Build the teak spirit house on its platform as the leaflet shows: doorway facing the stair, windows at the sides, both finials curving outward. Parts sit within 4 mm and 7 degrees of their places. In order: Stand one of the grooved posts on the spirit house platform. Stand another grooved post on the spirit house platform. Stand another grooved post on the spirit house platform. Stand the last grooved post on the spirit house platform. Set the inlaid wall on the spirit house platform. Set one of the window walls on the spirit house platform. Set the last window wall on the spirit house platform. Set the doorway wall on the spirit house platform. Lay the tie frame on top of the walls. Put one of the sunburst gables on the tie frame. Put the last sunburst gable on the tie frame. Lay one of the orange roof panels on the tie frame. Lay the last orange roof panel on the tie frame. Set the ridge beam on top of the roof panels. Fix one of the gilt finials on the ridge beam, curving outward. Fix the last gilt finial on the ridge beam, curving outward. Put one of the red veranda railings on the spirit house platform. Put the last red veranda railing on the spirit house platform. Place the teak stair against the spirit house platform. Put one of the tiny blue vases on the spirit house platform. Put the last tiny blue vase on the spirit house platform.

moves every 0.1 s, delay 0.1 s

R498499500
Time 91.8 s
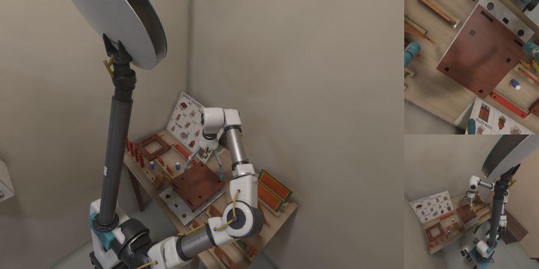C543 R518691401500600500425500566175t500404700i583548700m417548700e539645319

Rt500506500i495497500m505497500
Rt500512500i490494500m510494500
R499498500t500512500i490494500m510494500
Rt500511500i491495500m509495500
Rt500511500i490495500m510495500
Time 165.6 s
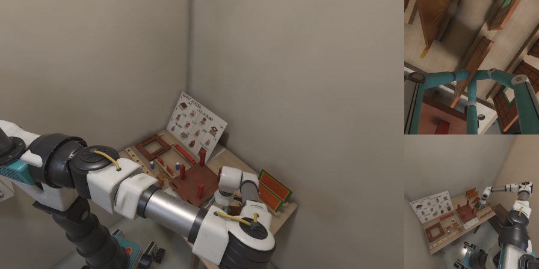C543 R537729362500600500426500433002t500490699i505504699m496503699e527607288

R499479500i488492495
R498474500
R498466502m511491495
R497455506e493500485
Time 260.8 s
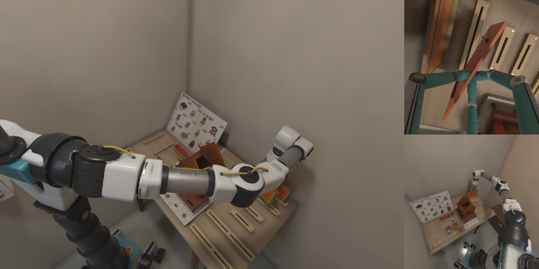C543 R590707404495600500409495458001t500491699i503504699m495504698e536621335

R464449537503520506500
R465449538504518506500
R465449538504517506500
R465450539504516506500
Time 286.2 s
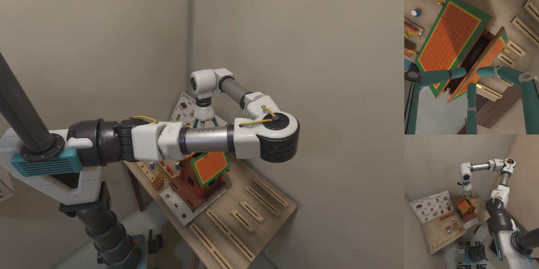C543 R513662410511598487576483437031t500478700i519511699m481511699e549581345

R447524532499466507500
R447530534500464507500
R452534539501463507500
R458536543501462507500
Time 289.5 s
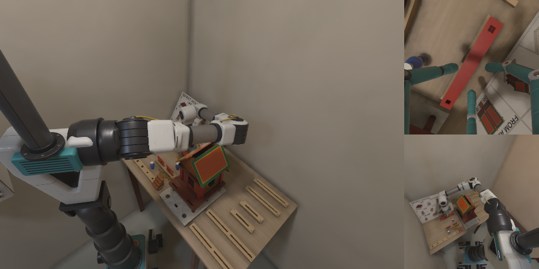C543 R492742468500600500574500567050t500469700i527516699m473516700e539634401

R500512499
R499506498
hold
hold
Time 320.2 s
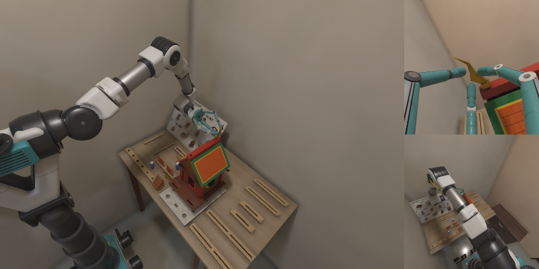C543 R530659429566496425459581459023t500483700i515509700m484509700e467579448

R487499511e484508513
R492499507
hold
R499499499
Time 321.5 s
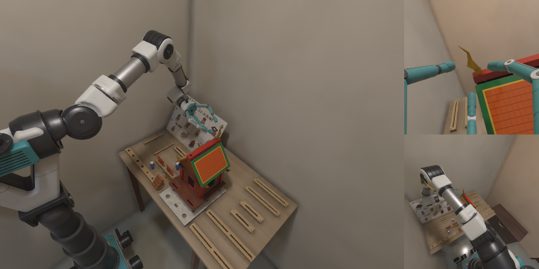C543 R519662438566510425440568457071t500458700i536521700m464521699e462574449

R470522518497496527500t500483500i515509500m484509500
R470524518497495527500t500483500i515509500m484509500
R470524518497495527500t500483500i515509500m485509500
R470525518497494527500t500483500i516509500m485509500
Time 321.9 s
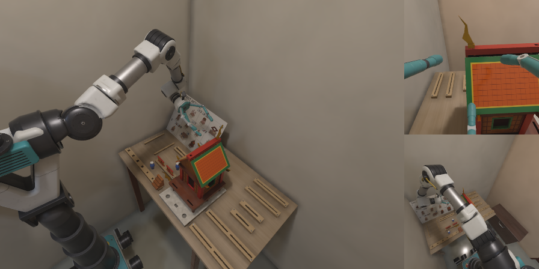C543 R509671446563528428425545452116t500435700i555532700m444532700e465575447

R471525518498493526500t500486500i513507500m488507500
R471525516498491526500
R471525515499490526500
R472524512499489526500
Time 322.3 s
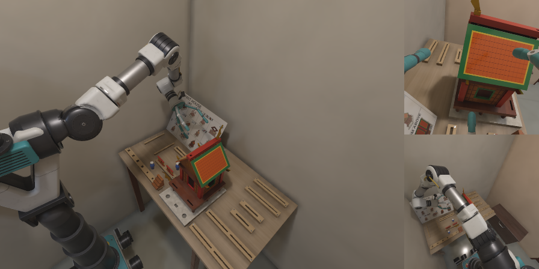C543 R499681453558545432419520445149t500419700i570540700m430541700e469577446

R473524510499489525500
R474523506500488525500
R475522503500487525500
R476521499501486524500
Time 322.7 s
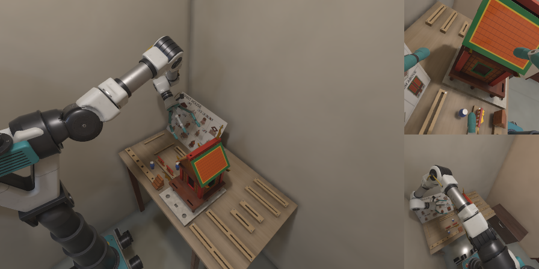C543 R490690457551561439425496434150t500419700i570540700m430541700e473579443

R478520496501486523500
R479520493502485523500
R480520490502484522500
R481519487503483522500
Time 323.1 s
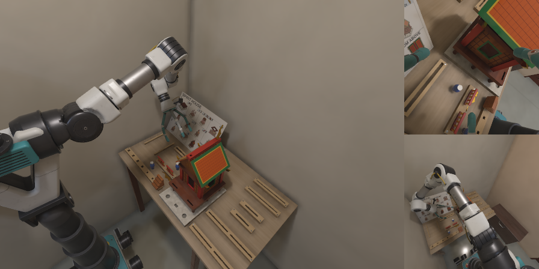C543 R482699457542574448440479422150t500419700i571540700m430541700e476577439

R482518484504483521500
R483517481504482521500
R484517478505482520500
R485517476505481519500
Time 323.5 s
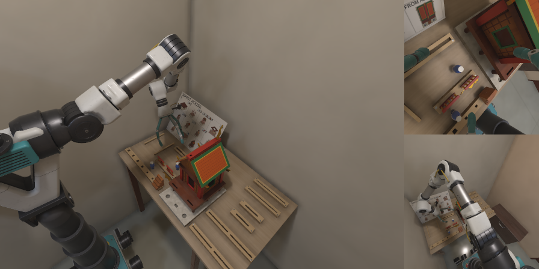C543 R475706453532585459464471411150t500419700i571540700m430541700e479572433

R485516473506481518500
R486516471507480518500
R487515468507480517500
R488515466508479516500
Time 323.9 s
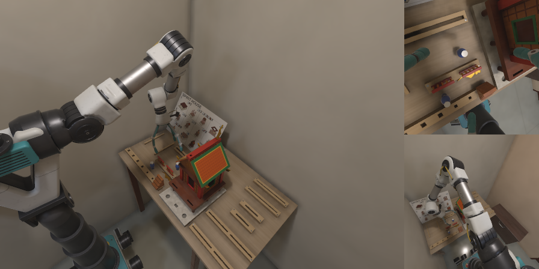C543 R470713446522594472491474404150t500419700i571540700m430541700e481567427

R489515464508479515500
R489516464509479515500
R489517463510479514500
R488518464511479513500
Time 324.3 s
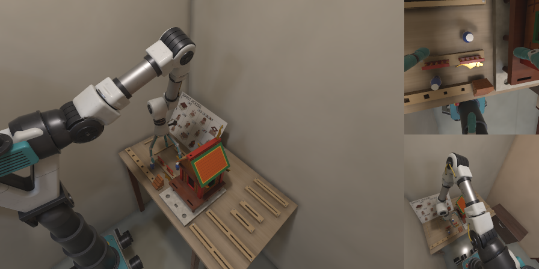C543 R465719436510598486519484403150t500419700i571540700m430541700e483564423

R488518463511478512500e509509495
R487519463511479511500e521518485
R487520464511479511500e532527472
R488524466511480510500
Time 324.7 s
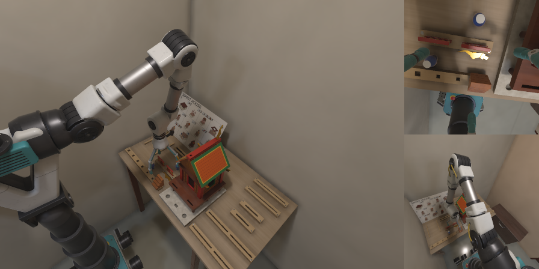C543 R461725425499600500543501410150t500419700i571540700m430541700e489568417

R489529468511481508500
R491533476509485505500
R492536485506490503500
R496533493
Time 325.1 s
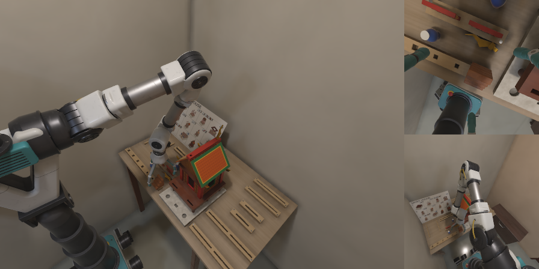C543 R457735417488599511559516421150t500419700i571540700m430541700e499582406

R498526498
R499516499
R499508499
hold
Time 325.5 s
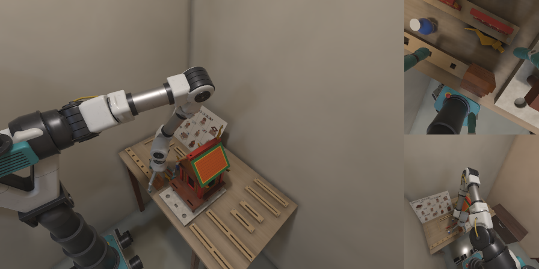C543 R456743416488598512561517423150t500419700i571540700m430541700e501590408

hold
R499499499
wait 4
R498499499
hold
hold
hold
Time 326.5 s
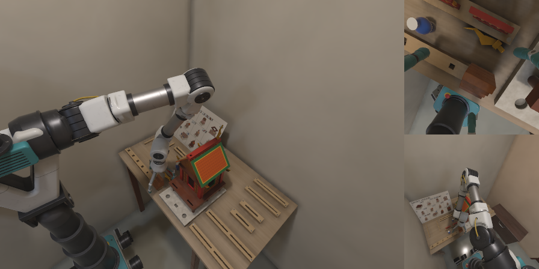C543 R456744416488599512561517423150t500419700i571540700m430541700e501590408

R499509500
R499517500
R499521500
R498518500
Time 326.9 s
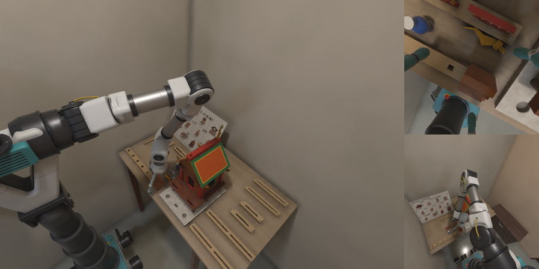C543 R456748416488598512561517423150t500419700i571540700m430541700e501594410

R495512500
R491506501
R488502501
R487500501
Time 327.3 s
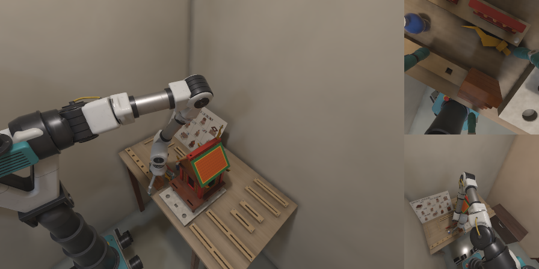C543 R454751416488598512561517423150t500419700i571541700m430541700e500598412

R487499501
R488499501
R491499501
hold
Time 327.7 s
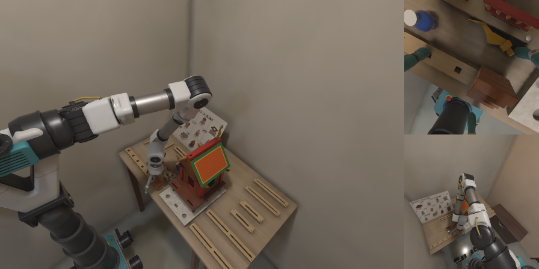C543 R450751417488599512561517423150t500419700i571541700m430541700e500600413

hold
hold
hold
R496499501
R493499503
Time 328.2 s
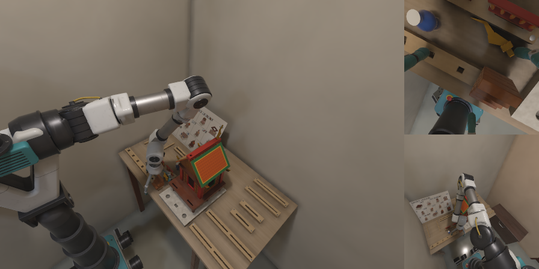C543 R450751417488598512561517423150t500419700i571541700m430541700e500600414

R489498503500499501500
R487498502499498502500
R485497501498498503500
R484497501498498503500
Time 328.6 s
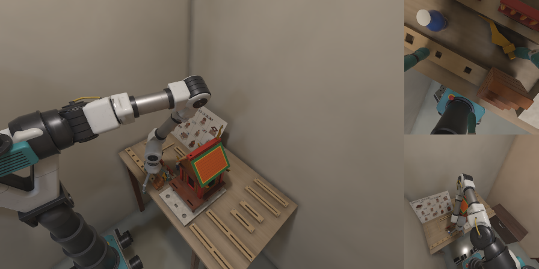C543 R446751419486598511562518424150t500419700i571541700m430541700e499600416

R484497501498498503500
R484497501499498503500
R485497500499498503500
R485498500499498503500
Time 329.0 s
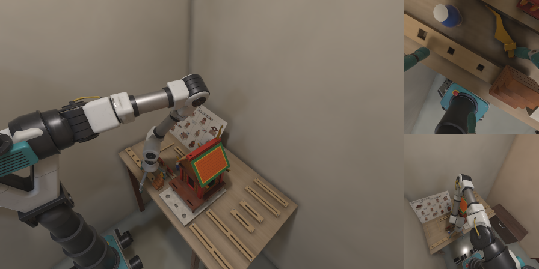C543 R441750419482598509563519425150t500419700i571541700m430541700e498601418

R489498499
hold
R498498499
R501496499
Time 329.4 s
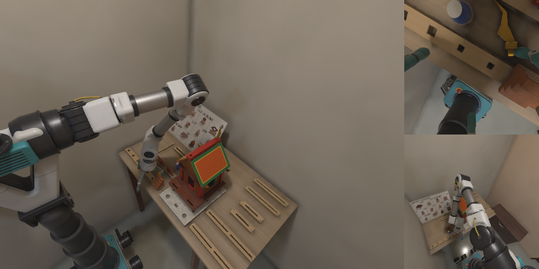C543 R438750420480598508564519425150t500419700i571541700m430541700e497601419

R501492499
R500487499
R499483498
R499482498
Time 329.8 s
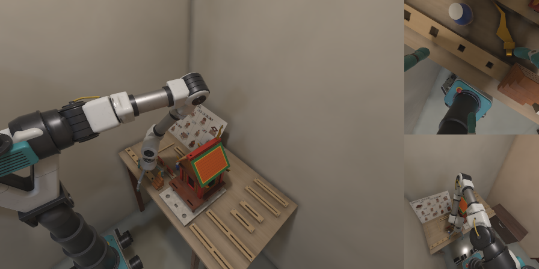C543 R439746420480598508564519425150t500419700i571541700m430541700e498598417

R499487498
hold
R499497499
hold
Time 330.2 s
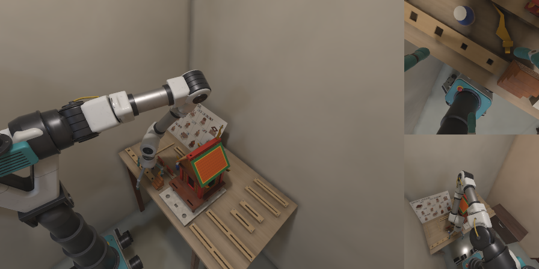C543 R439743420480598508564519426150t500419700i571541700m430541700e498595415

hold
hold
R499498499t500505500i496498500m504497500
R500497500500501500500t500510500i491495500m509495500
R501495501499502500500t500511500i491495500m510494500
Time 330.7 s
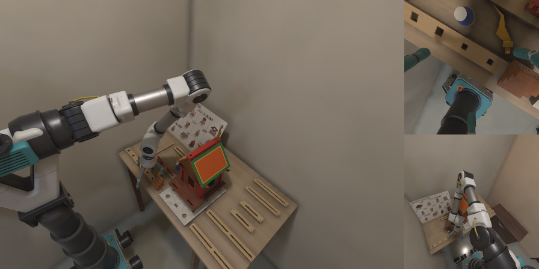C543 R439743420480598508564519425141t500424700i567539700m434538700e499595415

R501494502499503499500t500511500i491495500m510494500
R502493502499503499500t500511500i490495500m510494500
R502493503499503499500t500511500i490495500m510494500
R502492503499503499500t500511500i490494500m510494500
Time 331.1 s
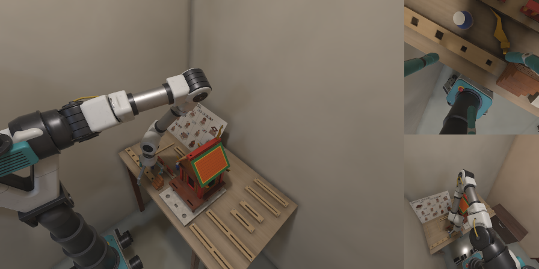C543 R440741421481598508561518423111t500439700i555532700m447531700e499592414

R502491504499504498500t500511500i490494500m510494500
R503490505498505498500t500511500i490494500m510494500
R503490505498505498500t500511500i490494500m510494500
R504491505498506498500t500512500i490494500m510494500
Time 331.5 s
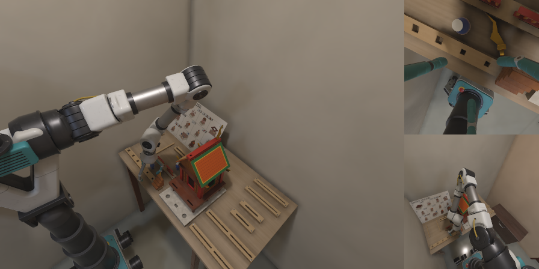C543 R441738422484598506558515420083t500453700i542525700m459523700e498589413

R504491506499506498500t500512500i490494500m510494500
R504491506499506498500t500512500i490494500m511494500
R505492506498506497500t500513500i489494500m511494500
R504492507498506497500t500512500i489494500m511494500
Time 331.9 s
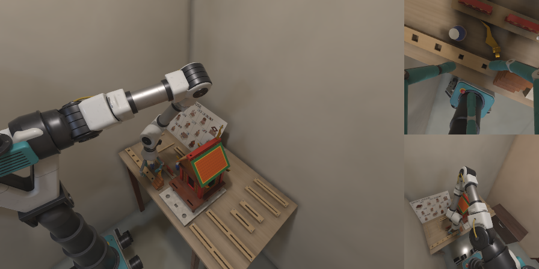C543 R443735425486599506552512416053t500468700i530517700m472516700e498586412

R504493507498507497500t500506500i491495500m505497500
R505494508498507497500t500503500m504498500
R506496507498508497500t500504499i496498499m504498499
R506497508498508497500t500501500i499499500m501499500
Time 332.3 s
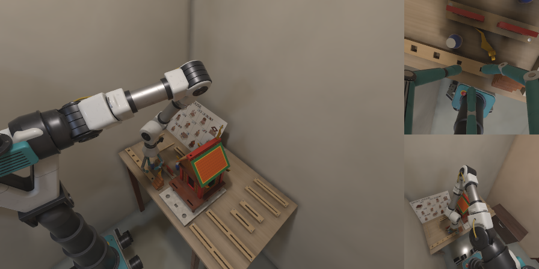C543 R446733427490599504546508411035t500476700i521512700m479512700e498585412

R505499508499508497500
R505501508499508497500
R505503508499507497500
R505505508498507497500
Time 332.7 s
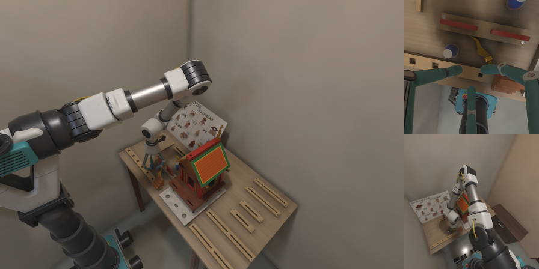C543 R448733430494600503537505407035t500476700i521512700m479512700e498585413

R505506508498507497500
R505506508499507497500
R504506507499507498500
R504506506499506498500
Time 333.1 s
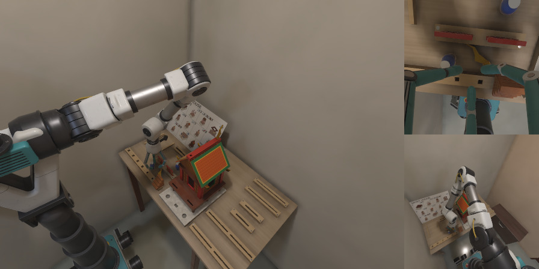C543 R451736433497600501530502405035t500476700i521512700m479512700e497587415

R504507506499506497500
R503508505500506497500
R503509505500505498500
R502510503
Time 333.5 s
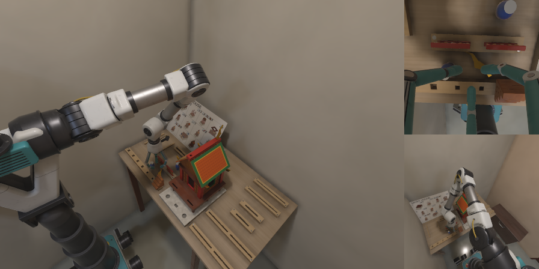C543 R452739435500600501523501403035t500476700i521512700m479512700e497590417

R501510502500502499500
R501511501
R500511499500501499500
R499510498
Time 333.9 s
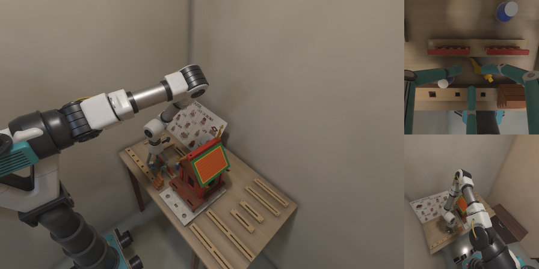C543 R453742436500600501522500402035t500476700i521512700m479512700e496593420

R499509498
R499508499
R499508499
R499506499
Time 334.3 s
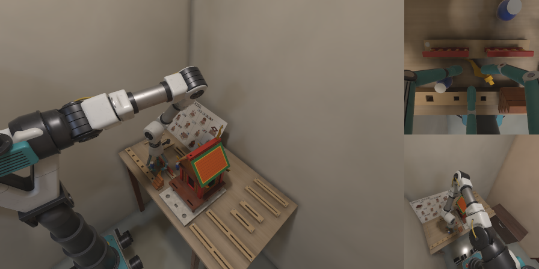C543 R453746436501600500521500402035t500476700i521512700m479512700e495595422

R499505499
R499504498
R499503498
hold
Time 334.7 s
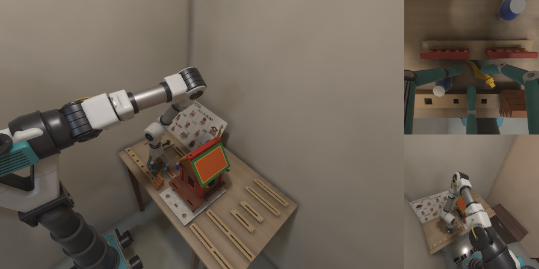C543 R453747436501600500521500402035t500476700i521512700m479512700e494597423

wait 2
R499500499
R499502499
R499504499
R499505498
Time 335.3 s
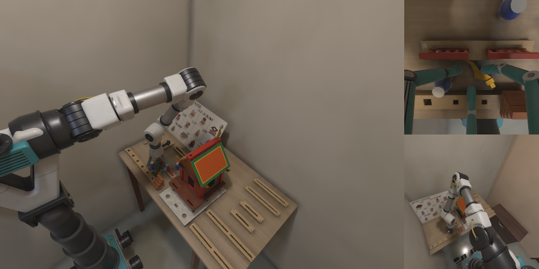C543 R453748436501600500521500402035t500476700i521512700m479512700e494598424

R499506498
R499506498
R499507498
R499507498
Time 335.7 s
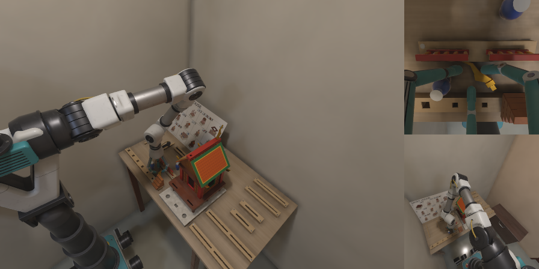C543 R453751436501600500521500402035t500476700i521512700m479512700e493599425

R499507499
R499506499
R499506499
hold
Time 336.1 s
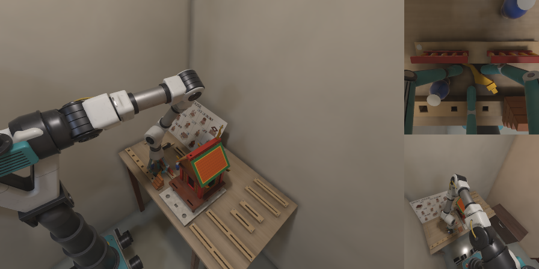C543 R453753436501600500521500402035t500476700i521512700m479512700e493601427

R499502498
R499499499
hold
Rm500501500
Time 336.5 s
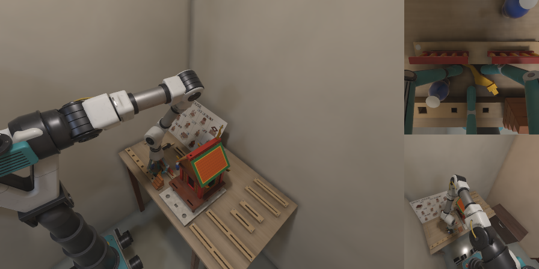C543 R453753436501600500521500402035t500476700i521512700m479512699e493601427

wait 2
R499499498
Rt500506500i495497500m504497500
hold
Rt500506500i495497500m504497500
Rt500506500i495497500m504498500
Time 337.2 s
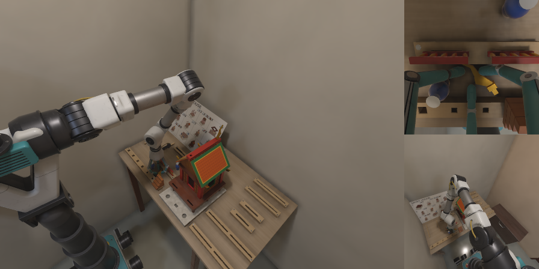C543 R453753436501600500521500402025t500482700i516509700m483509699e493601427

Rt500506500i495497500m504498500
Rt500506500i495497500m504498500
Rt500506500i495497500m504498500
Rt500506500i499500500m504498500
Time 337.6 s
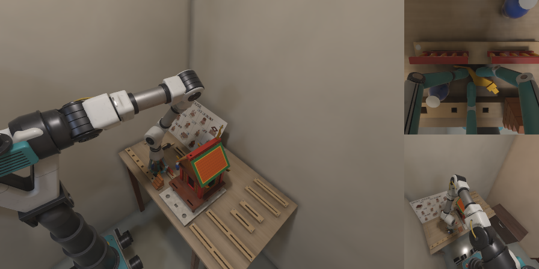C543 R453753436501600500521500402013t500490700i512507700m488507700e493601427

Rt500506499i500500499m505498500
Rt500500499m505498500
Rm505498500
Rt500498500m505497500
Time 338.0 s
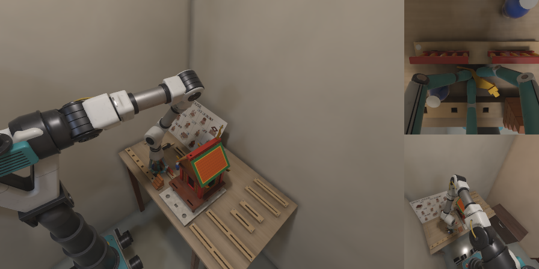C543 R453753436501600500521500402009t500492699i514508700m492504700e493601427

Rm505497500
Ri498499499m502499499
Rt500504499i493496498m506497497
Rt500508497i489494496m510495495
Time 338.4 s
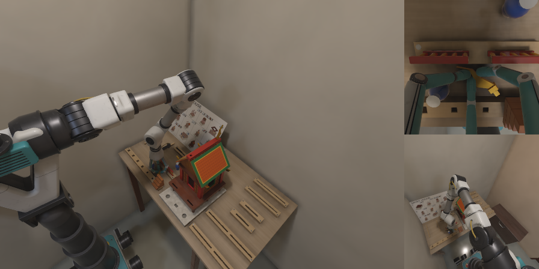C543 R453753436501600500521500402006t500492699i513507699m495502699e493601427

R499497498i489494496
R499491498t500507497i489494496m510495496
R499486498
R499484498
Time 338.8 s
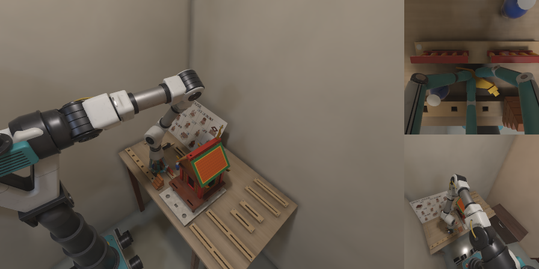C543 R453751436501600500521500402004t500494698i512506699m495502699e493600425

R499486499t500506498i490495497
hold
R499495498
hold
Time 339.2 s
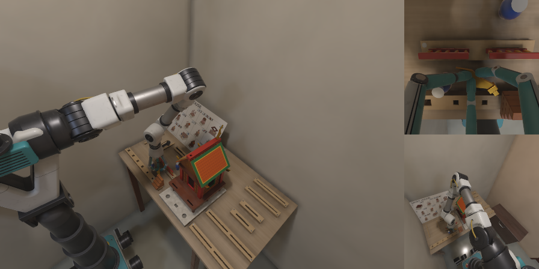C543 R453748436501600500521500402004t500494698i512506699m495502699e494597424

hold
hold
R499489499
R499478499
R499468499
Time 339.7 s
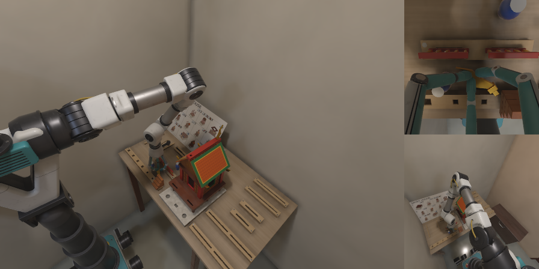C543 R453746436501600500521500402004t500494698i512506699m495502699e495595422

R497464498
R491459502
R482454506
R471450511
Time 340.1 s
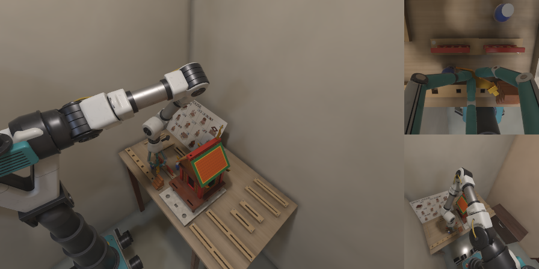C543 R451732437501600501521500402004t500494698i512506699m495502699e497586415

R463449515e504490488
R459449517e503497493
R456450519
R455451519
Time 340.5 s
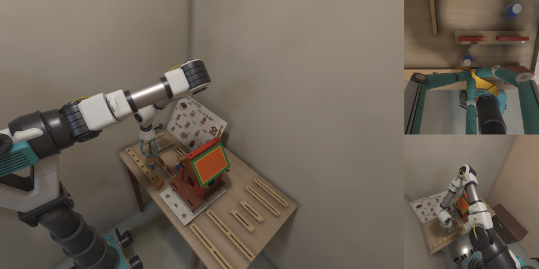C543 R440718442501600501521500402004t500494698i512506699m495502699e498584412

R454452519i490494496
R454452520
R454452520
R454452519500500501500
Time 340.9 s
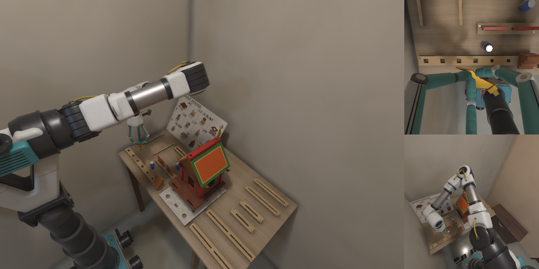C543 R426702450501600501521500402004t500494698i512506699m495502699e496588418

R456454518
R462461516
R471470511
R482481506
